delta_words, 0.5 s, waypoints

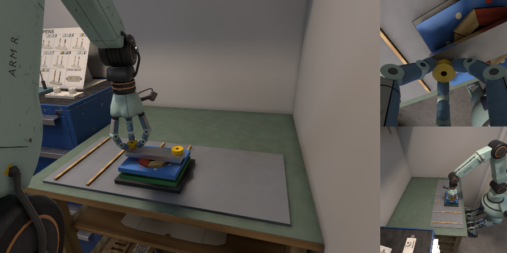R -178 312 610, -1 100 1, 29 1 -96, 26, tips 0 -20 146, 17 11 146, -19 11 147. Base. Camera 417, -2 41 91, 100 4 0

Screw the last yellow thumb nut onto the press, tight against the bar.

R right 1 away 1 cw 6 open 4t500497500i503502500m498502500 B500500500
